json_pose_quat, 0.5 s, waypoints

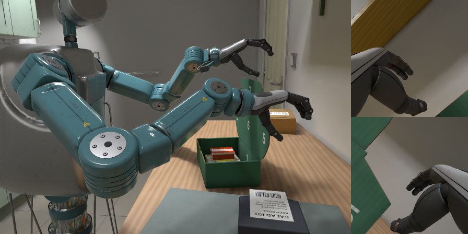R 662 -247 1057, 64 6 -77, 77 4 64, 67, tips 15 6 124, 21 88 125, 4 88 125. L 668 -28 1206, 81 -23 -54, -51 15 -84, 58, tips 15 -11 125, 21 -83 125, 5 -83 125. Base. Camera 336 -879 1230, 6 98 -21, 100 -7 -4
{"right": {"position": [0.662, -0.247, 1.057], "rotation": [0.224, 0.644, 0.686, 0.255], "gripper": 0.067, "thumb": [0.015, 0.006, 0.124], "index": [0.021, 0.088, 0.125], "middle": [0.004, 0.088, 0.125]}, "left": {"position": [0.668, -0.028, 1.206], "rotation": [0.290, -0.527, 0.700, -0.385], "gripper": 0.058, "thumb": [0.015, -0.011, 0.125], "index": [0.021, -0.083, 0.125], "middle": [0.005, -0.083, 0.125]}, "base": [0.000, 0.000, 0.000]}

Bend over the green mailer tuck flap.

{"right": {"position": [0.662, -0.246, 1.056], "rotation": [0.223, 0.644, 0.685, 0.256]}, "left": {"position": [0.664, -0.027, 1.195], "rotation": [0.289, -0.527, 0.700, -0.385], "thumb": [0.015, -0.010, 0.125], "middle": [0.005, -0.084, 0.125]}}
